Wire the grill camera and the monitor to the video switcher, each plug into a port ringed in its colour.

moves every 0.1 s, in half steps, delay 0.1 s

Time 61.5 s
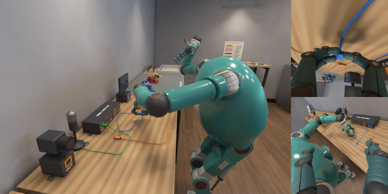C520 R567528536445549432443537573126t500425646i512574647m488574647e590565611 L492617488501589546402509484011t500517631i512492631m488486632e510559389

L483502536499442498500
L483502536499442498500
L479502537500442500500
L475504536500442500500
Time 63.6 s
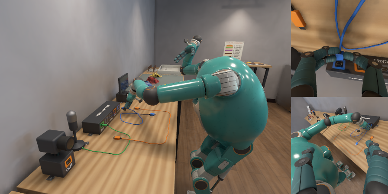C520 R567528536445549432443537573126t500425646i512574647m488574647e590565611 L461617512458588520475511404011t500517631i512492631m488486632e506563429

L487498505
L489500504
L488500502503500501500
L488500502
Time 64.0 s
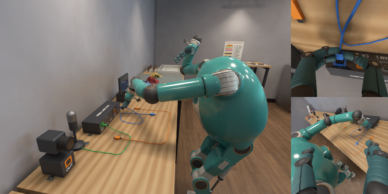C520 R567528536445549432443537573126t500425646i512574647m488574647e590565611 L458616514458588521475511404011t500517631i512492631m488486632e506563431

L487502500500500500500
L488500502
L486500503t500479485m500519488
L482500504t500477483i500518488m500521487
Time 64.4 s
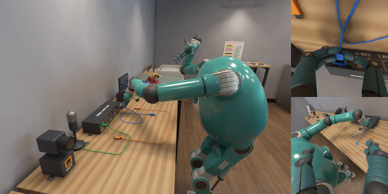C520 R567528536445549432443537573126t500425646i512574647m488574647e590565611 L456616514458588521475511404011t500517631i512492631m488486632e507563432

L478500503t500475481i500520486m500523485
L476500504t500474480i500521485
L476500504
hold
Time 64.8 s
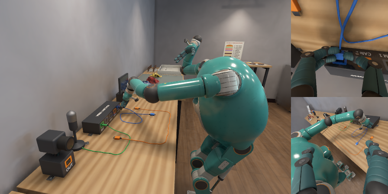C520 R568528536445549432443537573126t500425646i512574647m488574647e590565611 L455617514458588521475511404011t500517631i512492631m488486632e507562433

L480498503
hold
hold
L492502501
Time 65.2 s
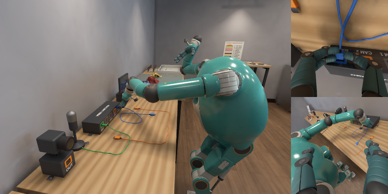C520 R568528536445549432443537573126t500425646i512574647m488574647e590565611 L453616514458588521475511404011t500517631i512492631m488486632e507562434

L496502501
L500502500
L502500499
hold
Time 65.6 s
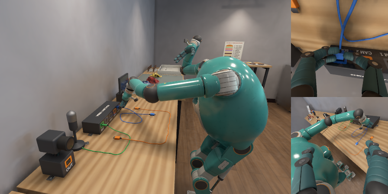C520 R567528536445549432443537573126t500425646i512574647m488574647e590565611 L454616514458588521475511404011t500517631i512492631m488486632e507562433

Lt500476482i500519487m500521486
Lt500479486i500517490m500519489
Lt500480487i500516490m500518489
L498500501t500486490i500509493m500512492
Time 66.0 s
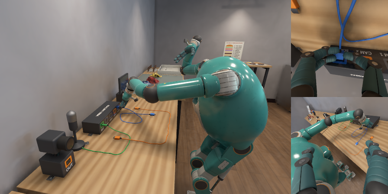C520 R567528536445549432443537573126t500425646i512574647m488574647e590565611 L454616514458588521475511404011t500517631i512492632m488486633e507562433

Lt500499497i500494497m500499496
Lt500508500i500484499m500491498
Lt500511501i500483500m500489499
Lt500511501m500490500
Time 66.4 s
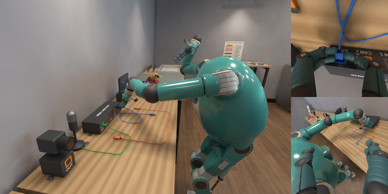C520 R567528536445549432443537573126t500425646i512574647m488574647e590565611 L453616514458588521475511404021t500520630i512483630m488481630e507562433

Lt500505499i500495500m500495500
Lt500501499m500499500
Lt500499499
L506494500t500499500
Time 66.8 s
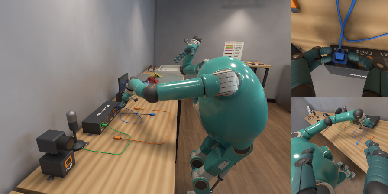C520 R567528536445549432443537573126t500425646i512574647m488574647e590565611 L454616514458588521475511404035t500527629i512475631m488475631e507562433

L516484499
L532474502502500506500
L547466507504500511500
L565468518506498517500
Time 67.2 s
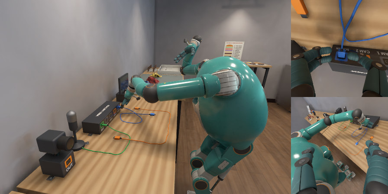C520 R567528536445549432443537573126t500425646i512574647m488574647e590565611 L459612515455587522475512404034t500526629i512475631m488475631e506561431

L584476534506498523500e507528508
L588492548506496523500e526574538
L584508558504496518500e542596561
L565524554499496511500e546578565
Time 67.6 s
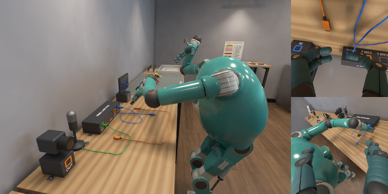C520 R567528536445549432443537573126t500425646i512574647m488574647e590565611 L476608523442577525474512404034t500526630i512475631m488475631e508569433

L549538542497496503500e540552554
L528538526497498499500e528532533
L513534512
L504524505499500498500
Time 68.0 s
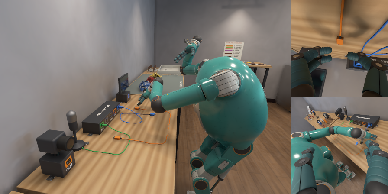C520 R567528536445549432443537573126t500425646i512574647m488574647e590565611 L486615531439576523476510403034t500526630i512475631m488475631e517582444

hold
hold
hold
L496512501497502491500
L491526505495504480500
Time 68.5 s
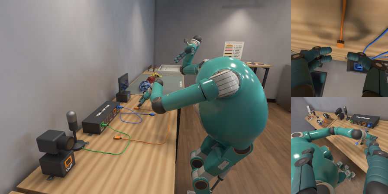C520 R567528536445549432443537573126t500425646i512574647m488574647e590565611 L486618532440577523476510403034t500526630i512475631m488475631e518583445

L490530508496504476500
L491530505496504476500
L493526505496504482500
L497520503496502489500
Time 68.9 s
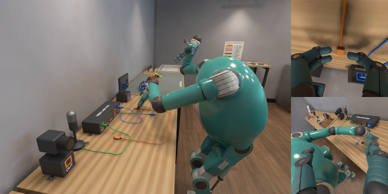C520 R567528536445549432443537573126t500425646i512574647m488574647e590565611 L484624533454586521475511404034t500526630i512475631m488475631e518582447

L498514501
L497508499
L497506499
hold
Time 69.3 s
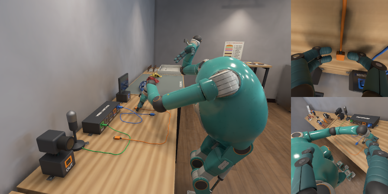C520 R567528536445549432443537573126t500425646i512574647m488574647e590565611 L484627533458589520475510404034t500526629i512475630m488475631e519582448

hold
Lt500496500i500504501m500504500
Lm500505500
Lt500496500i500504501m500505500
Lt500497500i500505500m500505500
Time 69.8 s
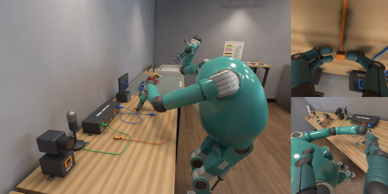C520 R567528536445549432443537573126t500425646i512574647m488574647e590565611 L484627533458589520475510404028t500523629i512477630m488478631e519582448

Lm500505500
Lt500497500i500505500m500505500
Lt500497500i500504501m500505500
Lt500497500i500504501m500505500
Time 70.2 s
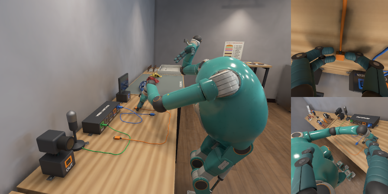C520 R567528536445549432443537573126t500425646i512574647m488574647e590565611 L484627533458589521475511404020t500520630i512481630m488485631e519583448

Lt500497500i500504501m500505500
Lt500501500i500504501m500500499
Li500505500m500500499
Li500505500
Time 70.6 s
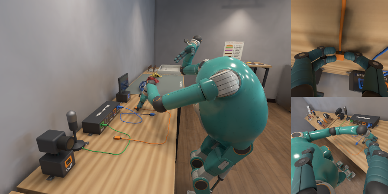C520 R567528536445549432443537573126t500425646i512574647m488574647e590565611 L484627533458589521475511404017t500519630i512484630m488486631e519582448

hold
Li500504501
Li500504501
Li500504501
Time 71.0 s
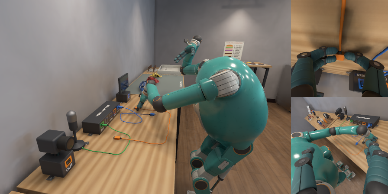C520 R567528536445549432443537573126t500425646i512574647m488574647e590565611 L484627533458589520475511404016t500520630i512488630m488486630e519582448

Li500504501
Li500504501
Li500504501
Lt500498500i500499501
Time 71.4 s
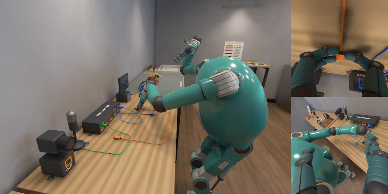C520 R567528536445549432443537573126t500425646i512574647m488574647e590565611 L484627533458589520475511404014t500520630i512492630m488486630e519582448

Lt500488495i500505498m500507497
Lt500480488i500511493m500514492
L499504498t500475482i500518488m500520487
hold
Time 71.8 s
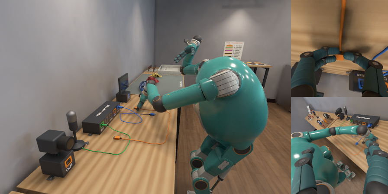C520 R567528536445549432443537573126t500425646i512574647m488574647e590565611 L484627533458589520475510404012t500517630i512492629m488485631e519582448

Lm500521487
Lt500476482i500519488
Lm500522487
hold
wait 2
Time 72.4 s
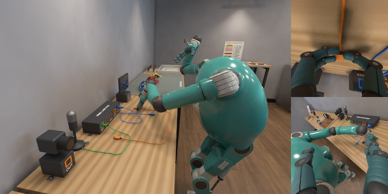C520 R567528536445549432443537573126t500425646i512574647m488574647e590565611 L484627533458589520475510404011t500517630i512492630m488485631e519582448

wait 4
L499496498
L499484498
L497466499501500502500t500476482i500519488m500522487
L499452498501500504500t500479485i500516490m500519489
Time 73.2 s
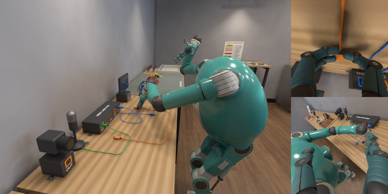C520 R567528536445549432443537573126t500425646i512574647m488574647e590565611 L483625533458589520475510404011t500517630i512492630m488485631e519582448

L499436496504500505500t500480487i500515491m500518490
L495424491505500509500
L489414474507500514500
L480414456506500517500
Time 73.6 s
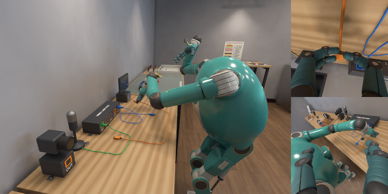C520 R567528536445549432443537573126t500425646i512574647m488574647e590565611 L482607530452584524474512404011t500517630i512492631m488485632e514576444

L470440432505500513500
L462474414503500508500
L455508408499498498500t500478484i500517489m500520488e486506412
L454532410495500491500t500480487i500515491m500518490
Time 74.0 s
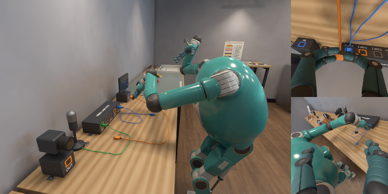C520 R567528536445549432443537573126t500425646i512574647m488574647e590565611 L476599515446580526473513404011t500517631i512492631m488485632e511575432

L452550417493500486500
L454562429492500484500
L461564448494500487500
L467558467494500489500
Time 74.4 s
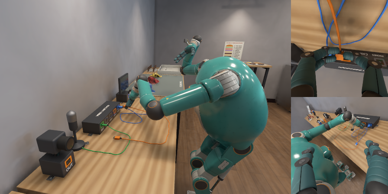C520 R567528536445549432443537573126t500425646i512574647m488574647e590565611 L465610498455587521475510404011t500517631i512492631m488485632e510578417

L477546483
L485534494499500496500
L494518500
L498504501
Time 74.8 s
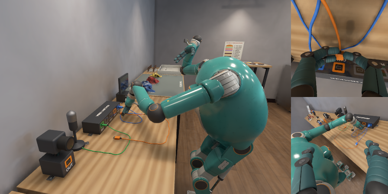C520 R567528536445549432443537573126t500425646i512574647m488574647e590565611 L461620495459589519475509404011t500517631i512492631m488485632e511580415

hold
hold
L491490503
L483482506
L481482507
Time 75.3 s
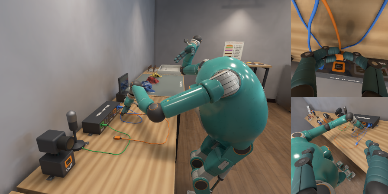C520 R567528536445549432443537573126t500425646i512574647m488574647e590565611 L459618495459589519475509404011t500517631i512492631m488485632e511580416

L480490505501500502500
L482494504
L486498503
L489500504
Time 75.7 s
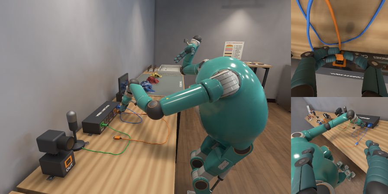C520 R567528536445549432443537573126t500425646i512574647m488574647e590565611 L455616496458589519475510404011t500517631i512492631m488485632e510577418

L488500502
L488500502
L488500502
L488500502
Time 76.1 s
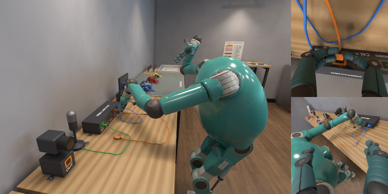C520 R567528536445549432443537573126t500425646i512574647m488574647e590565611 L453616497459589519475510404011t500517631i512492631m488485632e510577420

L486500503t500478484i500518489m500520488
L484500503t500476482i500519487m500522486
L480500503t500474480i500521486m500523485
L478500503
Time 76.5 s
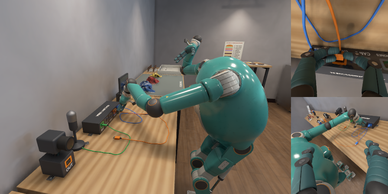C520 R568528536445549432443537573126t500425646i512574647m488574647e590565611 L452616497459589519475509404011t500517631i512492631m488485632e510576421

L480502505
hold
L480502503
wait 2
L488500502
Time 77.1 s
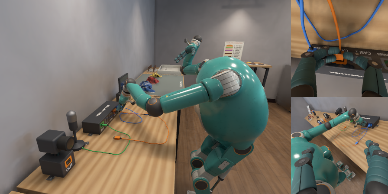C520 R568528536445549432443537573126t500425646i512574647m488574647e590565611 L451616497459589519475509404011t500517631i512492631m488485632e510576422

L496500499
L500500500
L504500499
L506500500
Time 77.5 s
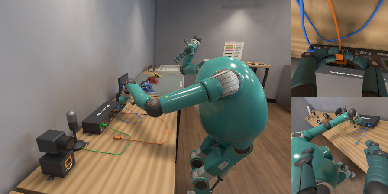C520 R567528536445549432443537573126t500425646i512574647m488574647e590565611 L451616497458589519475509404011t500517631i512492631m488485632e510576421

Lt500476482i500520487m500522486
L504502501t500474479i500522485m500524484
Lt500474480i500521485
L502502499t500481485i500513490m500516489
Lt500497494i500496497m500502495
Lt500508499i500484499m500491498
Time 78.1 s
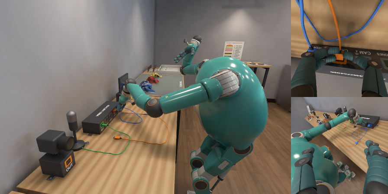C520 R567528536445549432443537573126t500425646i512574647m488574647e590565611 L451616497458589520475510404011t500516631i512492631m488485632e510576421

Lt500511500i500482500m500489498
L503498501t500512502i500485501m500489500
Lt500505500i500494500m500495500
Li500499500
